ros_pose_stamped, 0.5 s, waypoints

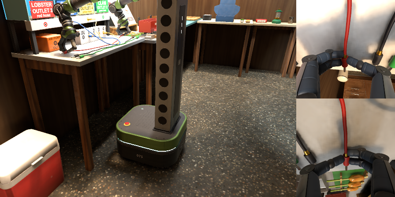R 402 -312 817, 13 -19 -97, 98 14 11, 6, tips 0 -11 125, 12 11 130, -12 13 130. L 395 376 813, 13 19 -97, -98 15 -11, 6, tips 0 10 125, 12 -12 130, -12 -13 130. Base. Camera -531 1355 1108, 35 -84 -42, -92 -39 1
right_pose: {position: {x: 0.4017, y: -0.3122, z: 0.8167}, orientation: {x: 0.655, y: 0.746, z: -0.029, w: 0.114}}
right_gripper: {position: 0.0057}
right_thumb: {thumb_x: 0.0000, thumb_y: -0.0107, thumb_z: 0.1252}
right_index: {index_x: 0.0115, index_y: 0.0113, index_z: 0.1298}
right_middle: {middle_x: -0.0115, middle_y: 0.0131, middle_z: 0.1302}
left_pose: {position: {x: 0.3954, y: 0.3759, z: 0.8129}, orientation: {x: -0.653, y: 0.749, z: 0.027, w: 0.112}}
left_gripper: {position: 0.0056}
left_thumb: {thumb_x: 0.0000, thumb_y: 0.0102, thumb_z: 0.1254}
left_index: {index_x: 0.0115, index_y: -0.0116, index_z: 0.1297}
left_middle: {middle_x: -0.0115, middle_y: -0.0134, middle_z: 0.1304}
base: {forward: 0.0000, left: 0.0000, turn_left: 0.000}

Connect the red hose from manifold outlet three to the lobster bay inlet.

right_pose: {position: {x: 0.3960, y: -0.2917, z: 0.8905}, orientation: {x: 0.517, y: 0.848, z: -0.006, w: 0.118}}
right_gripper: {position: 0.0000}
right_thumb: {thumb_x: 0.0000, thumb_y: 0.0062, thumb_z: 0.1130}
right_index: {index_x: 0.0115, index_y: -0.0061, index_z: 0.1192}
right_middle: {middle_x: -0.0115, middle_y: -0.0049, middle_z: 0.1193}
left_pose: {position: {x: 0.4040, y: 0.3668, z: 0.8583}, orientation: {x: -0.518, y: 0.848, z: -0.003, w: 0.116}}
left_gripper: {position: 0.0000}
left_thumb: {thumb_x: 0.0000, thumb_y: -0.0033, thumb_z: 0.1170}
left_index: {index_x: 0.0115, index_y: 0.0025, index_z: 0.1227}
left_middle: {middle_x: -0.0115, middle_y: 0.0017, middle_z: 0.1224}
base: {forward: -0.0002, left: 0.0000, turn_left: 0.000}
